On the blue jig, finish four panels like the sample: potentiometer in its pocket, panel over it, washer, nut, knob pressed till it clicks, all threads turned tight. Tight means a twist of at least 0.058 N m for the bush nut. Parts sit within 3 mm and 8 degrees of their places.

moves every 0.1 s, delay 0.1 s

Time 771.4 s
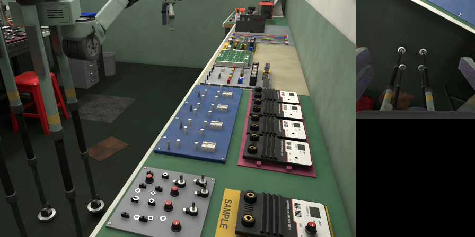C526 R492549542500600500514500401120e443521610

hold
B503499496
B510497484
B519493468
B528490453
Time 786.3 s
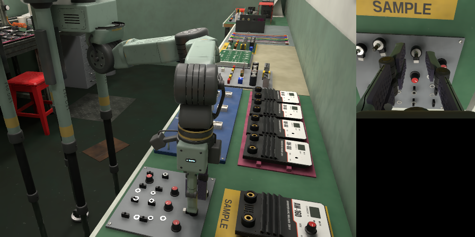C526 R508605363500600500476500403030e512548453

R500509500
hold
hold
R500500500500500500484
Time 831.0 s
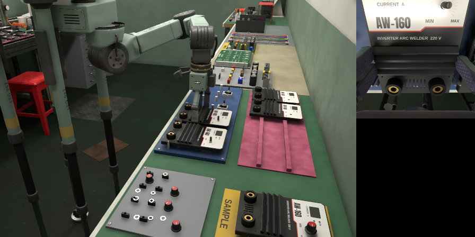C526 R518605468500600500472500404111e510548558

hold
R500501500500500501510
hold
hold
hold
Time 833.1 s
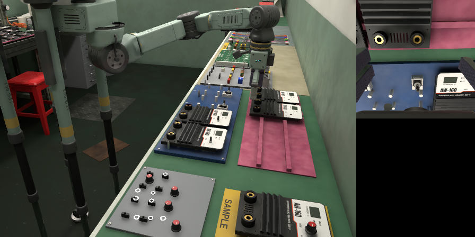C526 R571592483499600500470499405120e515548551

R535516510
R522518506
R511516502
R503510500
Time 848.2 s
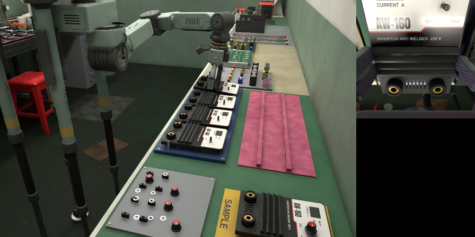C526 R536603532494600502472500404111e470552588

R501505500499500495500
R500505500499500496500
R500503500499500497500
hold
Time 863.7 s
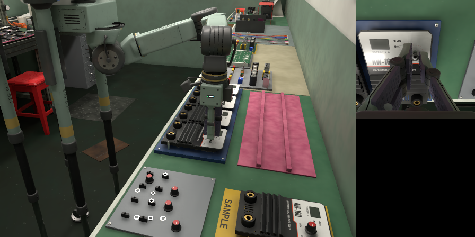C526 R523597423500600500472500404009e525540513

R499502500
R499504500
R500505500
R500505500
R500505500
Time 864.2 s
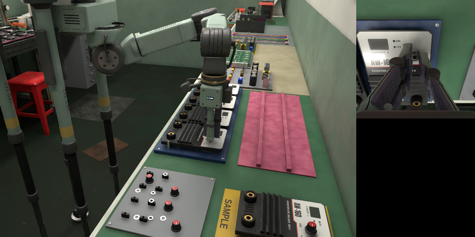C526 R523599423500600500472500404009e526541513

R500505500
R500505500
R500505500
R500505500
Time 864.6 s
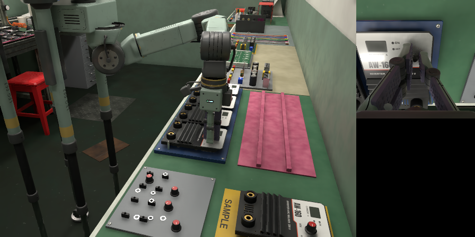C526 R523601423500600500472500404009e526542513

R500504500
R500500500
hold
hold
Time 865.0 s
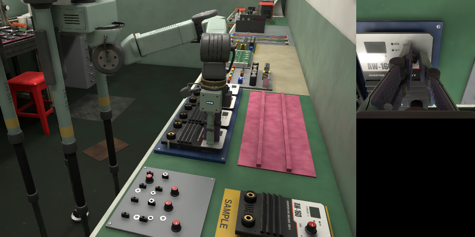C526 R523601423500600500472500404009e526542513

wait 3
R500500500500500500510
R500500500500500500506
hold
hold
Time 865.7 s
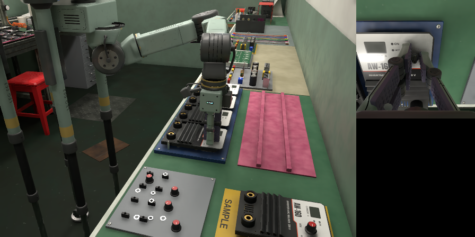C526 R523601423500600500472500404019e526542513

hold
hold
hold
hold
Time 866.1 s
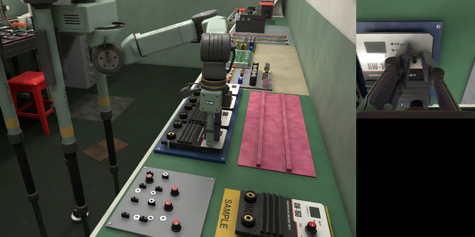C526 R523601423500600500472500404015e526542513

hold
R500500501
R500499501500499501500
R500499500
R500500498
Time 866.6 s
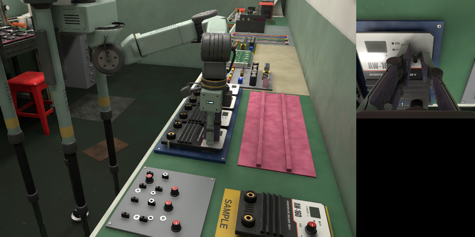C526 R523601423499600500473500404015e526542513

hold
hold
R501500503
R501500505
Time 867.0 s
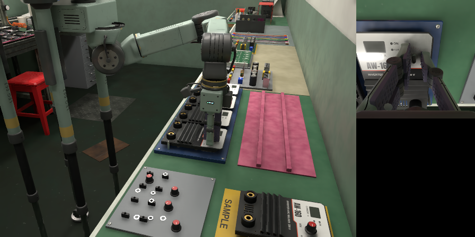C526 R523601423499600500473500404015e526542513

R501500504
R500500501
R499500497
R498500495
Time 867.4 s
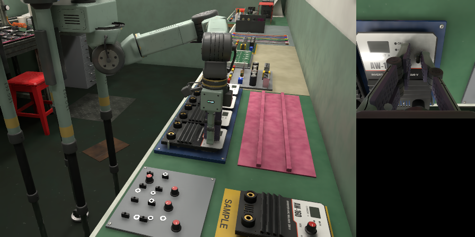C526 R523601423499600500473500404015e526543514

R499500496
hold
R501500501
R501500503
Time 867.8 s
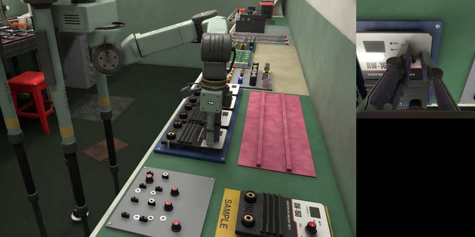C526 R523601422499600500473500404015e526542513

hold
hold
hold
R500500500501500500504
hold
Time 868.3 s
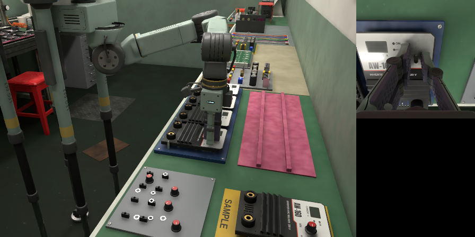C526 R523601423499600500473500404015e526542513

R500498500
R500489500
R498480498499498499513
R489478490499490499500
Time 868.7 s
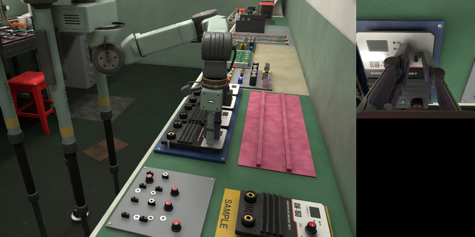C526 R523598423500600500473500404020e525540513

R478483481500479500500
R468491472501469500500
R460496466500462500500e498494461
R456499463500458500500e498499458
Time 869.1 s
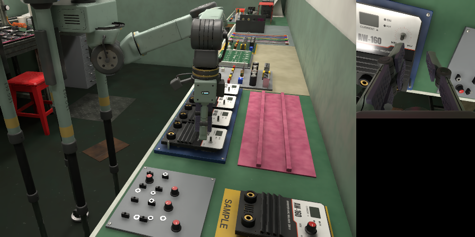C526 R513592414500600501506501400032e524535501

R456500463499457501500e498507456
R457500464499457500500e494502456
R457501464500458500500e489496455
R458501464500459500500e488501454
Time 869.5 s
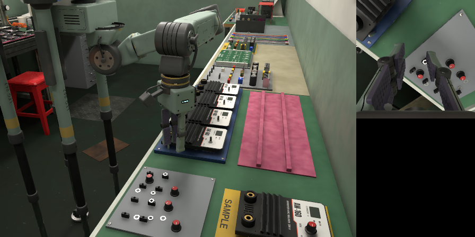C526 R494592399500600500562500422032e521535482

R458504464499459500500e486503455
R468515472499467500500e488504466
R476523480499475500500
R487525489499486500500
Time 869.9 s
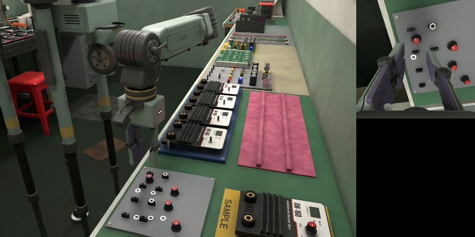C526 R479596386500600501593500464032e516536467

R495520495499494500500
R499511499
hold
hold
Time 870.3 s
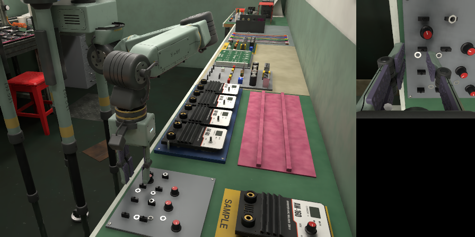C526 R476603384501600500596499472032e516538465

hold
R495501497501500503489
R491502495502500506500
R492502496
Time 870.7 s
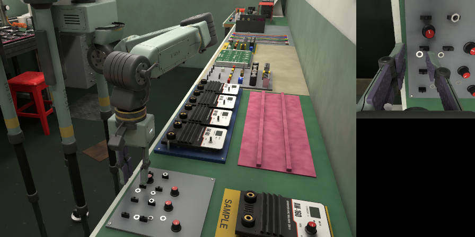C526 R474603383496600501596504472024e516540464

hold
R499504500
R500509500
R500510500
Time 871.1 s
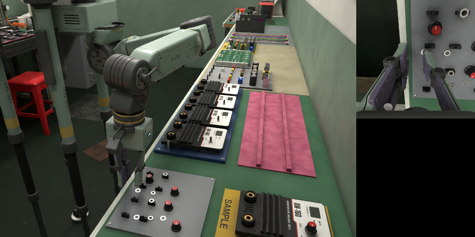C526 R474605382495600501596505472021e516541463

R500508500
R500507500
R500506499
R496504499
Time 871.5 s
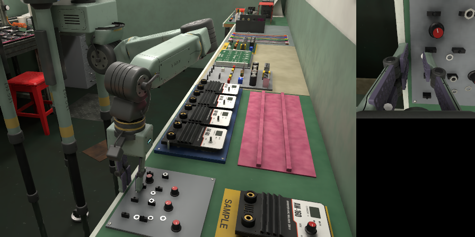C526 R474608382495600501596505472021e516543463

R491502498
R487503498
R487503498
R490502499
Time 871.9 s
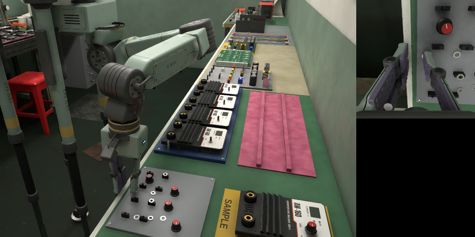C526 R470608382496600501596504472021e515542460

R493502499
R496502500
hold
hold
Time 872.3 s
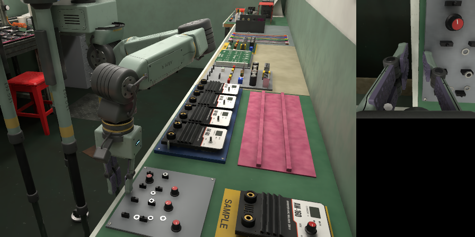C526 R468608381496600501596504472021e514542460

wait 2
R500500500
R500497500500500500500
R502495500499500497492
R506495501497500490500
R510497503495500483500e495487499
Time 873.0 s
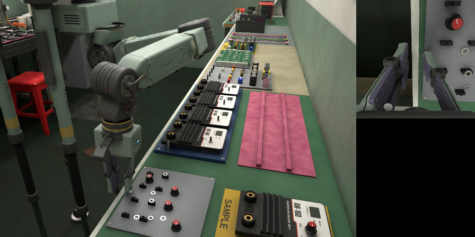C526 R468607381499600500596501472020e513539460

R509499502495500483500e497496497
R506500501497500488500e498499497
R503501501499500494500
hold
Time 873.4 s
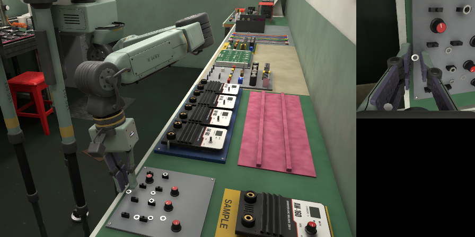C526 R472607382519598494594480472013e512538459

hold
R500502499
R500504499
R500505499
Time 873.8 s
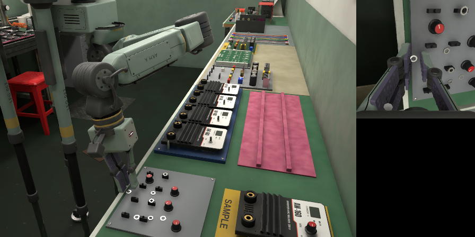C526 R472607382520598494594480473013e512538458

R500505500
R500504500
R500503500
R501502500
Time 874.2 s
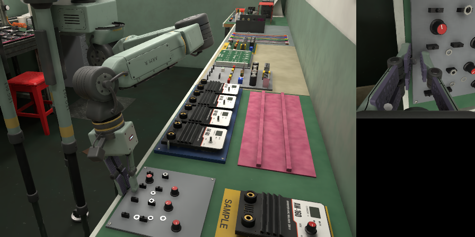C526 R472609382520598494594480472013e512539458

R502501500
R503501499
R503501499
hold
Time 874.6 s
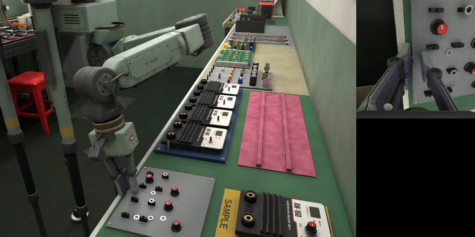C526 R472609382519598494594480472014e512539458

hold
R502501500500499499486
R501501500
R499501500
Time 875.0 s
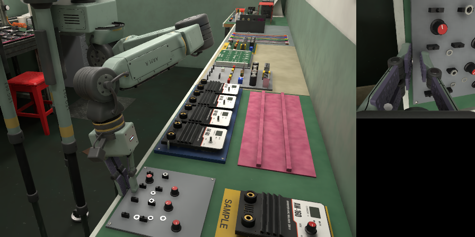C526 R471609382519598495594480472008e512539458

R499501500
R500501500
R500501501
R499501501
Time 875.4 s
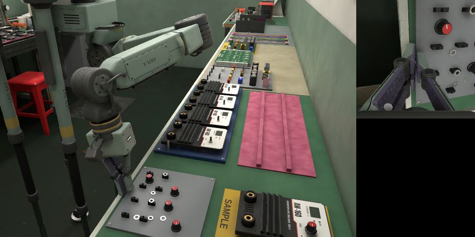C526 R470609382520598495594480473000e512539458

hold
R500501500500500500500
hold
hold
R500499500
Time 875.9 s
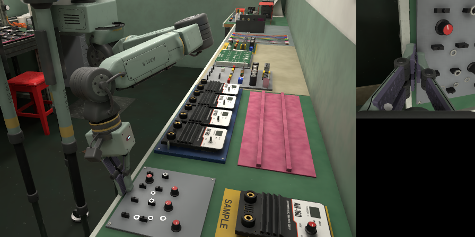C526 R470609382520598494594479473000e512539458

R499497500
R499495500
R499492500
R500488500500500501500
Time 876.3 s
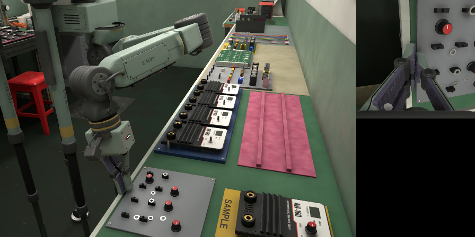C526 R470608383520598494594479473000e511538458

R502486501501500503500
R507490502503500509500
R510494503504500515500
R513498503505500518500
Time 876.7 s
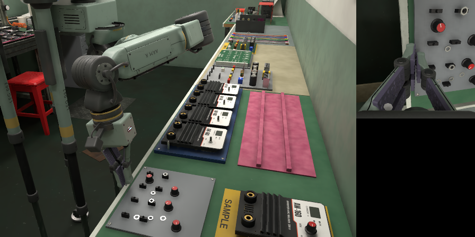C526 R471603383511599497595488472000e514539462

R513499503505500518500
R513501503505500518500
R512501503505500517500
R511501503505500516500
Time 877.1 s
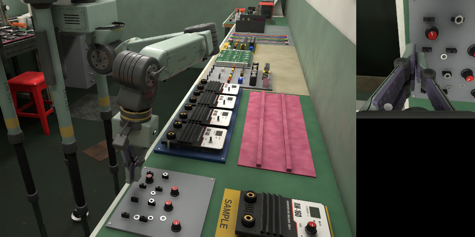C526 R477603384485599504595516472000e519549466

R508501502504500513500
R506503502503500508500
R503505501501500504500
R501504501
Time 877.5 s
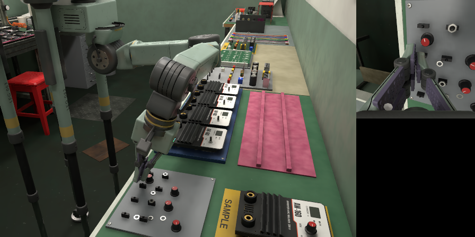C526 R480604385469595509591532474000e521554467

R500502500
hold
hold
hold
R500501500
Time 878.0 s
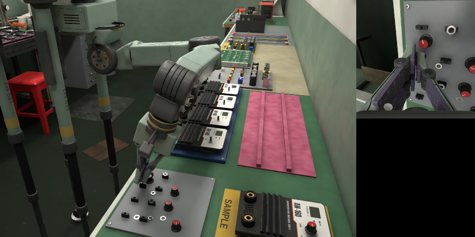C526 R480605385469594509591533474000e521554467

R500503500
R500504500
R500504500
R500505500
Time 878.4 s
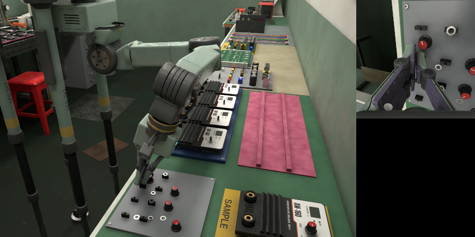C526 R480606385468594509591533474000e521555467

R500500500
hold
hold
hold
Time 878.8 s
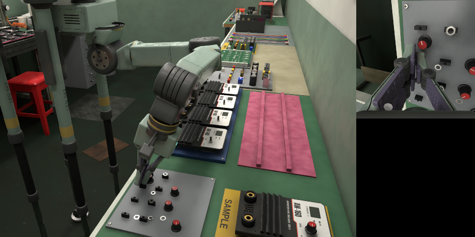C526 R480606385469594509591533474000e521555467

hold
hold
R500500500500500500518
hold
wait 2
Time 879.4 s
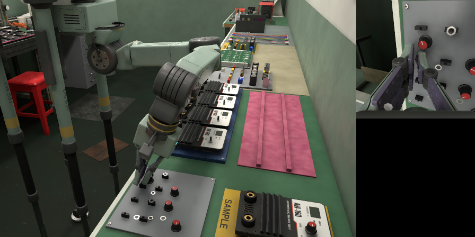C526 R480605385468594509591533474011e521555467

hold
hold
R500496500500499499500
R500484500500496499500
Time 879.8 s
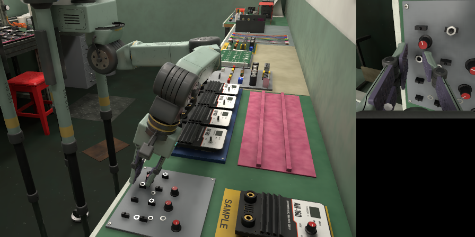C526 R480605385469595509591533474023e521554467

R499474499500489498495
R499471499499474495500
R498476498500461493500
R498483498501452491500
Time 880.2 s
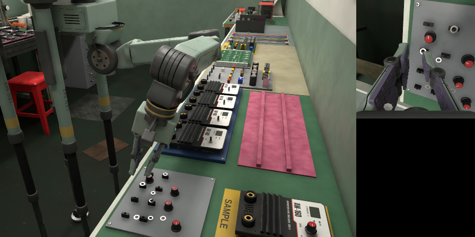C526 R480596385473596501596527499019e521545472

R498492498503449491500
R499497499504447492500e494479503
R498501499505447493500e496496494
R498504499507448494500e496504486
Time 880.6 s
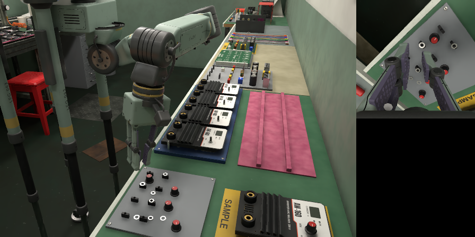C526 R479592384489599490575515565019e519536474

R497509499508448495500e494504481
R498515499508453497500e493501483
R498520500506463498500e494500487
R499520500504477499500
